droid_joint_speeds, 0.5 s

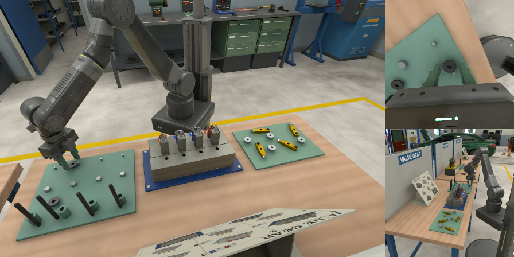R joints 12 45 77 0 58 -115, 583 -176 23, -1 0 -100, -97 -23 1, 43. Torso joints 425. Base. Camera 819 437 561, -70 -34 -63, -43 90 -1

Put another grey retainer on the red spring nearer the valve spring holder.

[0.00, 0.01, 0.02, 0.01, -0.04, 0.00, 0.78, 0.000, 0.000, 0.000, 0.000]
